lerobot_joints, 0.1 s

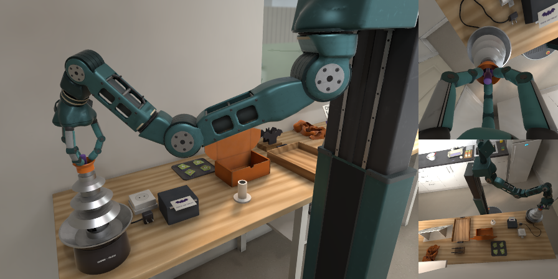R joints 21 61 76 -19 -99 -160, 612 -247 1105, 1 -1 -100, -64 77 -2, 24, tips 0 -20 152, 17 10 152, -18 10 152. Torso joints 665. Base. Camera 548 474 1387, -35 -86 -36, -92 39 -3
{"j1.pos": 21.4, "j2.pos": 61.3, "j3.pos": 75.5, "j4.pos": -18.7, "j5.pos": -99.0, "j6.pos": -160.4, "grip.pos": 16, "thumb_x.pos": 0.0, "thumb_y.pos": -20.2, "thumb_z.pos": 151.6, "index_x.pos": 17.0, "index_y.pos": 9.8, "index_z.pos": 151.5, "middle_x.pos": -17.7, "middle_y.pos": 10.2, "middle_z.pos": 151.7, "t1.pos": 665.1, "forward.pos": 0.0, "left.pos": 0.0, "turn_left.pos": 0.0}

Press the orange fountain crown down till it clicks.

{"j1.pos": 21.4, "j2.pos": 60.0, "j3.pos": 74.3, "j4.pos": -18.6, "j5.pos": -97.2, "j6.pos": -159.8, "grip.pos": 18, "thumb_x.pos": 0.0, "thumb_y.pos": -21.7, "thumb_z.pos": 152.4, "index_x.pos": 18.6, "index_y.pos": 11.0, "index_z.pos": 152.5, "middle_x.pos": -19.2, "middle_y.pos": 11.4, "middle_z.pos": 152.5, "t1.pos": 664.6, "forward.pos": 0.0, "left.pos": 0.0, "turn_left.pos": 0.0}
